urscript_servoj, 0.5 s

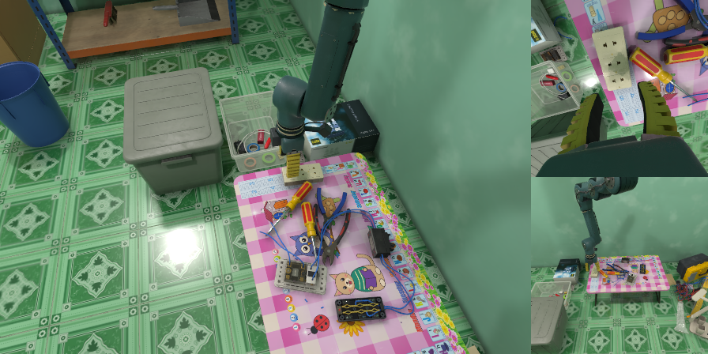R joints 51 -66 -19 101 -1 -15 -137, -206 159 343, 0 0 -100, 100 -5 0, 59. Torso joints 18. Base. Camera 319 -24 1049, -57 13 -81, 25 97 -2
servoj([0.8928, -1.1576, -0.3395, 1.7620, -0.0100, -0.2659, -2.3996])
rq_move(90)
set_torso([0.018])
set_base([0.000, 0.000, 0.0000])

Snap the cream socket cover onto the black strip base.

servoj([0.8893, -1.0163, -0.3488, 1.5625, -0.0123, -0.1974, -2.3367])
rq_move(92)
